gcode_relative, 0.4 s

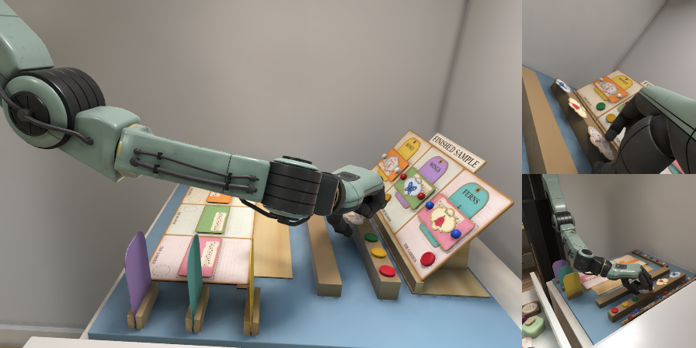R 805 -179 56, 46 23 -86, 77 38 51, 20, tips 20 29 148, 20 84 150, 8 52 90, -13 48 80. Camera 440 -684 378, 30 88 -37, 95 -31 4

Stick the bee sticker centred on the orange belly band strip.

G91 G1 X6.1 Y3.4 Z8.0 A0.0 B0.0 C0.0 S20.8
